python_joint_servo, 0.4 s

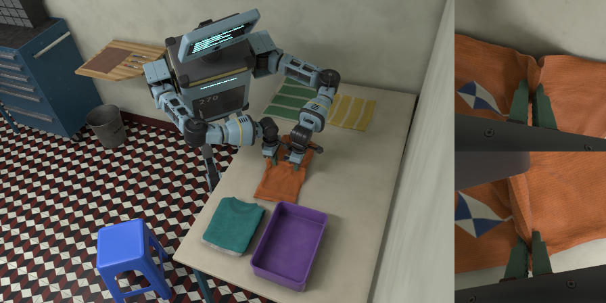R joints 108 -9 -101 78 -100 75 -137, 435 144 829, 7 7 -99, 73 -69 0, 7. L joints 102 43 -90 96 -95 81 99, 507 217 829, -7 -8 -99, 73 -68 0, 7. Torso joints 414. Base. Camera 1556 -263 2118, -70 12 -70, 30 94 -13
right.servo_j([1.889, -0.155, -1.762, 1.367, -1.741, 1.302, -2.393])
right.gripper.move(0.007)
left.servo_j([1.784, 0.756, -1.565, 1.672, -1.652, 1.413, 1.734])
left.gripper.move(0.007)
torso.move(0.414)
base.move(0.000, 0.000, 0.000)

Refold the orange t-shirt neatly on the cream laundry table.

right.servo_j([1.945, -0.153, -1.715, 1.399, -1.697, 1.354, -2.379])
right.gripper.move(0.005)
left.servo_j([1.852, 0.781, -1.558, 1.712, -1.597, 1.463, 1.746])
left.gripper.move(0.005)
